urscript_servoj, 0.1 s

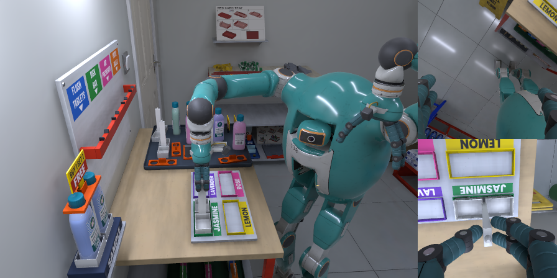R joints 102 34 -69 64 93 -92 -6, 575 -48 151, 3 6 -100, 53 85 6, 10, tips 0 -15 144, 12 13 146, -12 12 146. L joints 13 134 32 123 -38 88 -42, 271 255 316, 0 0 -100, 0 -100 0, 126, tips 0 75 145, 12 -74 147, -12 -74 147. Torso joints 469. Base. Camera 956 521 676, -51 -72 -47, -81 58 0
servoj([1.7825, 0.5881, -1.2107, 1.1105, 1.6236, -1.6143, -0.1092]) # right
rq_move(235) # right
set_thumb([0.000, -0.015, 0.144]) # right
set_index([0.012, 0.013, 0.146]) # right
set_middle([-0.012, 0.012, 0.146]) # right
servoj([0.2344, 2.3308, 0.5525, 2.1434, -0.6559, 1.5352, -0.7276]) # left
rq_move(0) # left
set_thumb([0.000, 0.075, 0.145]) # left
set_index([0.012, -0.074, 0.147]) # left
set_middle([-0.012, -0.074, 0.147]) # left
set_torso([0.469])
set_base([0.000, 0.000, 0.0000])

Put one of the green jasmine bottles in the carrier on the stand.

servoj([1.7992, 0.5898, -1.2012, 1.1027, 1.6306, -1.6333, -0.1116]) # right
rq_move(212) # right
set_thumb([0.000, -0.020, 0.144]) # right
set_index([0.012, 0.018, 0.146]) # right
set_middle([-0.012, 0.018, 0.146]) # right
servoj([0.2350, 2.3300, 0.5524, 2.1438, -0.6561, 1.5354, -0.7274]) # left
set_base([0.000, 0.000, -0.0001])
